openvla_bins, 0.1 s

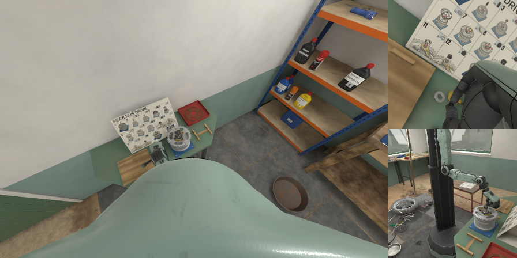R -262 184 988, 0 53 85, -43 -77 48, 0, tips 22 42 129, 25 69 131, 8 53 80, -13 49 72. Base. Head -3 58. Camera 992, 0 -53 -85

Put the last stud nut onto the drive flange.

130 110 123 128 123 121 0 128 128 128 128 128 128 128 128 127 128 128 127 128 128 128 128 128
